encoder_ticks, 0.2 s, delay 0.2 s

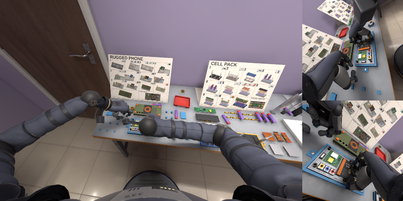R joints 45 15 -81 113 11 -105 91, 420 10 800, -2 0 -100, 98 -18 -2, 27, tips 16 18 106, 16 76 108, 6 44 74, -10 40 66, -21 39 59. L joints 42 55 -56 114 75 -58 -19, 452 154 843, 0 -1 -100, -40 92 0, 4, tips 18 -33 106, 18 -61 108, 6 -43 74, -10 -40 66, -21 -39 60. Torso joints 671. Base. Head 0 50. Camera 127 0 1379, 65 0 -76, 0 -100 0
2562,2222,1130,3337,2178,850,3082,27,16,18,106,16,76,108,6,44,74,-10,40,66,-21,39,59,2525,2673,1411,3350,2904,1391,1832,4,18,-33,106,18,-61,108,6,-43,74,-10,-40,66,-21,-39,60,671,0,0,2048,2049,2614

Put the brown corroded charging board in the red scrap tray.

2560,2223,1128,3334,2176,854,3083,18,17,26,106,17,68,108,7,44,74,-10,40,65,-21,39,58,2526,2672,1411,3349,2904,1391,1832,4,18,-33,106,18,-61,108,6,-44,74,-10,-41,66,-21,-40,60,671,0,0,2048,2049,2612
